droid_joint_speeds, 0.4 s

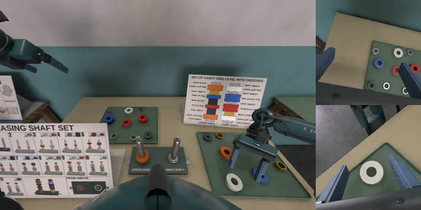R joints 60 77 -81 108 -62 96 -121, 247 -314 923, -63 38 -68, 51 86 0, 70. L joints 129 77 -104 105 -93 77 27, 502 409 1197, 61 0 -79, 0 -100 0, 110. Torso joints 425. Base. Head 0 41. Camera 113 0 1361, 75 0 -66, 0 -100 0

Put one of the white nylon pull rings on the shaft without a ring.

[-0.03, -0.02, -0.02, -0.05, -0.04, -0.01, -0.05, 0.36, 0.00, 0.00, 0.00, 0.00, 0.00, 0.00, 0.00, 0.00, 0.000, 0.000, 0.000, 0.000, 0.00, 0.00]
